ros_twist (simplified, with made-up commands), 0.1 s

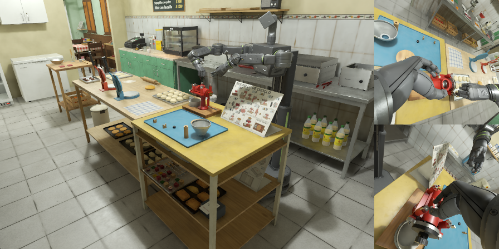R 574 -133 257, 0 0 -100, -32 95 0, 5, tips 13 27 105, 13 52 105, 5 37 63, -8 34 55, -18 33 50. L 555 65 357, 12 -95 -30, -77 -28 57, 42, tips 13 -12 104, 20 -67 106, 6 -67 105, -8 -33 56, -18 -33 50. Base. Camera 1284 1709 765, -27 -87 -42, -95 31 -3

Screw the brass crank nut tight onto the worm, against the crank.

right_twist: {linear: {x: 0.001, y: 0.000, z: -0.028}, angular: {x: 0.00, y: 0.00, z: 0.00}}
right_gripper: {position: 0.005}
right_thumb: {thumb_x: 0.000, thumb_y: 0.000, thumb_z: 0.000}
right_index: {index_x: 0.000, index_y: 0.000, index_z: 0.000}
right_middle: {middle_x: 0.000, middle_y: 0.000, middle_z: 0.000}
right_ring: {ring_x: 0.000, ring_y: 0.000, ring_z: 0.000}
right_little: {little_x: 0.000, little_y: 0.000, little_z: 0.000}
left_twist: {linear: {x: 0.000, y: 0.000, z: 0.000}, angular: {x: 0.00, y: 0.00, z: 0.00}}
left_gripper: {position: 0.042}
left_thumb: {thumb_x: 0.000, thumb_y: 0.000, thumb_z: 0.000}
left_index: {index_x: 0.000, index_y: 0.000, index_z: 0.000}
left_middle: {middle_x: 0.000, middle_y: 0.000, middle_z: 0.000}
left_ring: {ring_x: 0.000, ring_y: 0.000, ring_z: 0.000}
left_little: {little_x: 0.000, little_y: 0.000, little_z: 0.000}
cmd_vel: {linear: {x: 0.000, y: 0.000}, angular: {z: 0.00}}
